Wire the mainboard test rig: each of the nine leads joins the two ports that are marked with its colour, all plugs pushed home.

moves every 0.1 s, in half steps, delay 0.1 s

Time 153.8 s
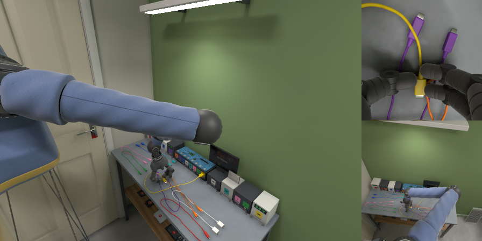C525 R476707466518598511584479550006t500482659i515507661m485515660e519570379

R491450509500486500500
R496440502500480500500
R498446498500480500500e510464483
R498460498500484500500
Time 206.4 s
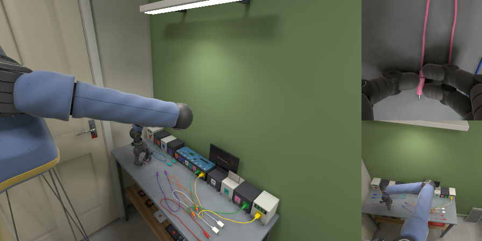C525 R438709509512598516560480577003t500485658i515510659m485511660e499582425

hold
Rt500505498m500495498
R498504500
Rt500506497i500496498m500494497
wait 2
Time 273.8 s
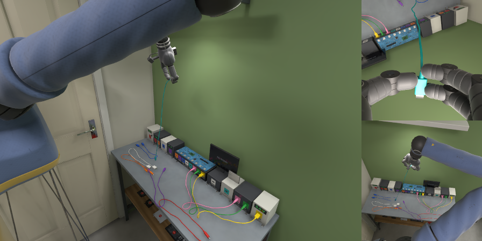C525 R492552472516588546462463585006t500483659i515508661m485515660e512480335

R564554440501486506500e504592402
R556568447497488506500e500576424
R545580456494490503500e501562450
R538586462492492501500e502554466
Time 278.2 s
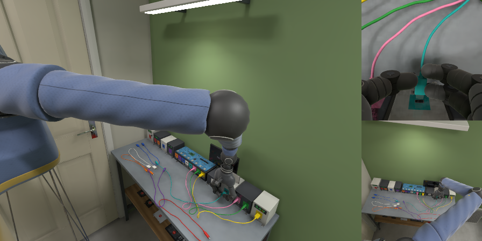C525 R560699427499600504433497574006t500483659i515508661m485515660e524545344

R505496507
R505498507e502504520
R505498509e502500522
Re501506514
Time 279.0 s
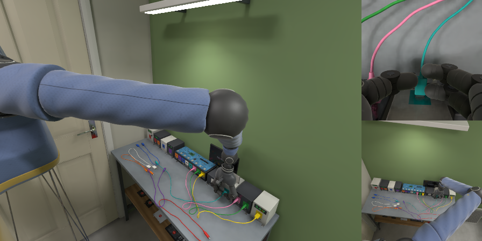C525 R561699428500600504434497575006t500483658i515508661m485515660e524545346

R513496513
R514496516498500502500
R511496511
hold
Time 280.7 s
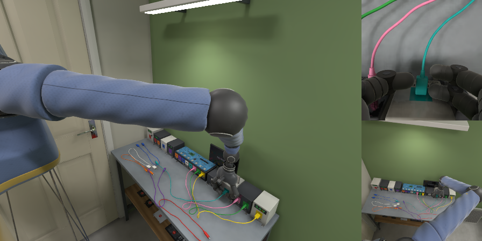C525 R562698429498600503433497574021t500478658i515520660m485521660e524544347

R453454485498494500500m500499500e499474474
R426458492496486498500t500498500i500502500m500501500e500474482
R411474527498472498500e504486517
R407488563498462500500m500501500e504508543
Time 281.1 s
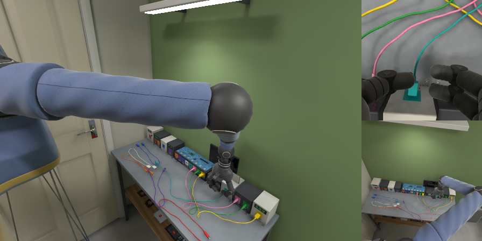C525 R553691427499600502429498571020t500479658i515521660m485522660e524539342

R405496583498458500500t500499500e504524559
R405500585498456500500
R405498583500456502500
R405494581500456500500e500504580
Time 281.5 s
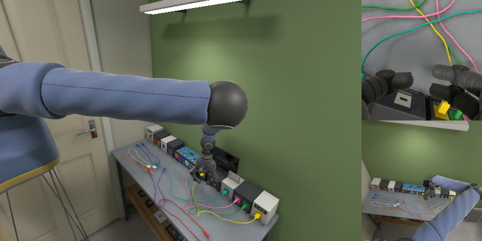C525 R533690442499600500411499546023t500477658i515522660m485522660e525541353

R403494580500456500500e497502586
R405496583500456500500e494500596
R405498583500458500500e490502597
R407496583500458500500e486506597
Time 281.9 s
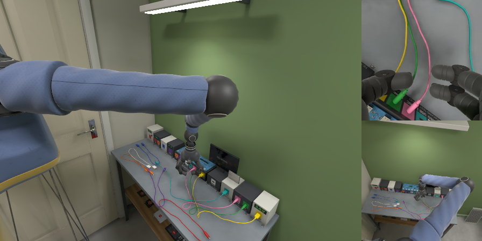C525 R513689460499600500401499515023t500477658i515522660m485522660e524541372

R407496581500456500500e482506599
R405498581502456500500e478506600
R405496583502458500500e474504598
R405496581500458500500e467500605
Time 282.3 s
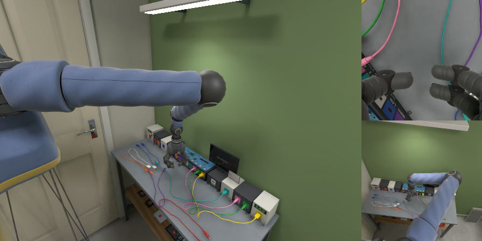C525 R493690479500600500402500482023t500477658i515522660m485522660e520541394

R405498581500456500500
R407496581500456500500
R412496575500460500500
R420496570502464500500e457502584
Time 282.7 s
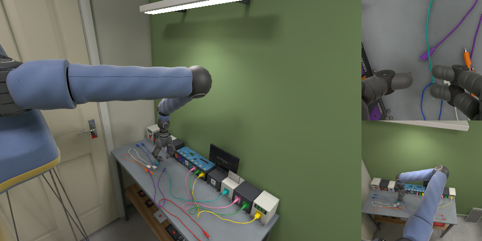C525 R473689496500600499413499451023t500477658i515522660m485522660e512541417

R438498554502472500500e463498569
R456496538502480500500e473502547
R476498518500490500500
hold
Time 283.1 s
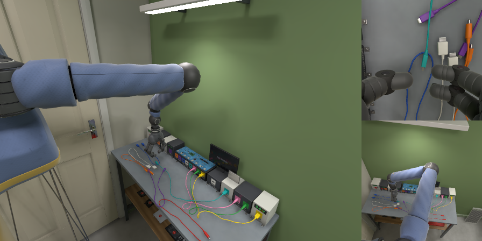C525 R460689509500600500426500433023t500477658i515522660m485522660e504540432

hold
hold
hold
R502506496498502504500t500496500i500504500m500504500
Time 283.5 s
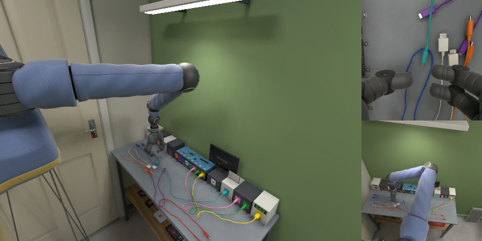C525 R459689509500600500427500432023t500477658i515522660m485522660e504541433

R507516493495506508500
R513526489491510509500
R518534486489512513500
R518538486488512515500t500499500
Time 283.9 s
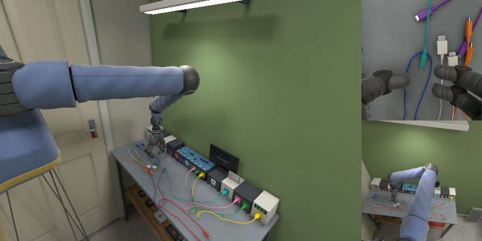C525 R461693508495600496424494435030t500473658i515526660m485526660e504544432

R518536486491512513500
R511532489493510509500
R505530492495506506500
R500524498498502504500
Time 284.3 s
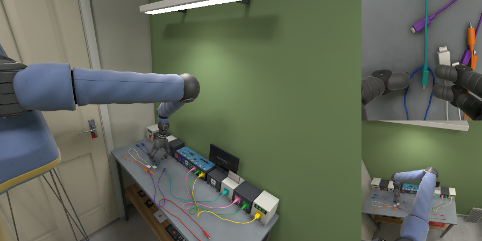C525 R465702505485598489420481443032t500472658i515526660m485526660e504552430

R500520500
R504510504
R507502507
R511498509
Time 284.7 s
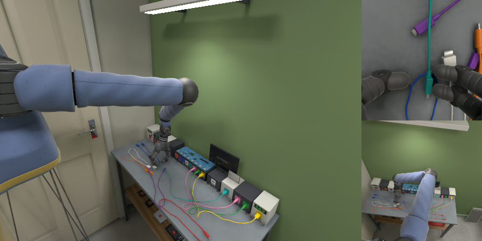C525 R465706505482598488420479444032t500472658i515526660m485526660e503556431

R513498509e493498509
R515500512
R513498511t500504500i500496500
R504486504500500498500t500504499i500497499m500497499
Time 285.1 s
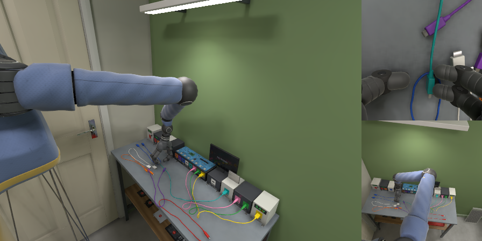C525 R469706507483598488420479444032t500472658i515526660m485527660e502555432

R496468502502500496500
R484454502507500491500t500502499i500499499m500497499
R473448505510502485500t500502499i500498499m500498499
R465448508512500483500t500501500i500498500m500499500
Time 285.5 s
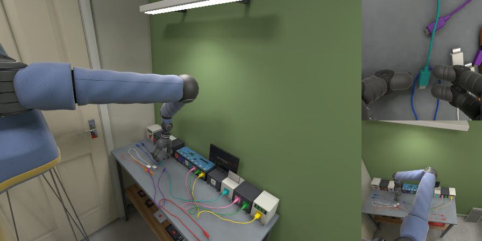C525 R469701508486599491419483444026t500476658i515523659m485524659e504551431

R465450510512500483500t500507497i500493498m500493498
R471460507510500485500t500501500i500499500m500499500e497470510
R479470504507500491500t500506498i500495499m500495499
R488482501502500496500t500496503i500503502m500502502
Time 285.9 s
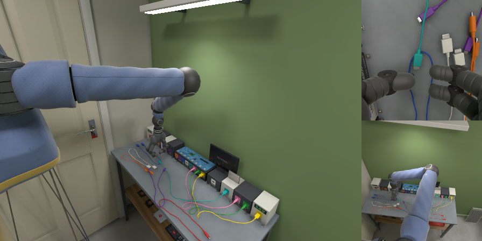C525 R462691510498600499418498443017t500480656i515519658m485520658e505543431

hold
hold
hold
R504516496500504500500i500501500
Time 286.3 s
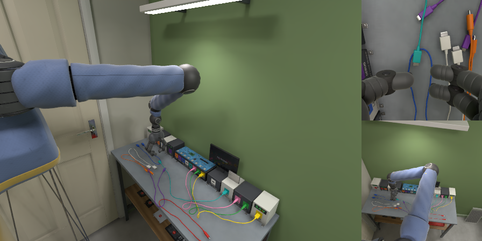C525 R461689510500600500418500443022t500477659i515521660m485522660e505542431

R513534491498508502500
R522550484498510504500
R524556484498512504500
R517552488
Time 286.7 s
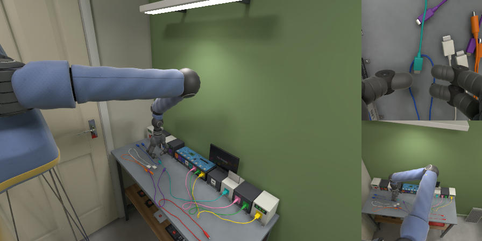C525 R464696509498600499415498447023t500476659i515522660m485522660e505547430

R507542493500504500500
R500530498
R496520500
R496508500
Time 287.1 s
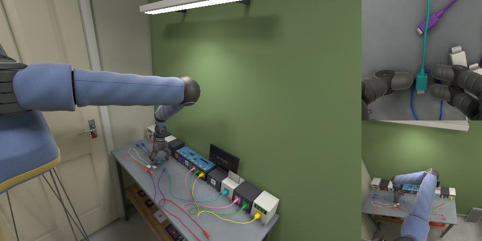C525 R467706507497600498413496451023t500476659i515522660m485522660e505554429

hold
R498498500
Rt500505500i500496500m500496500
Rt500506500i500495500m500495500
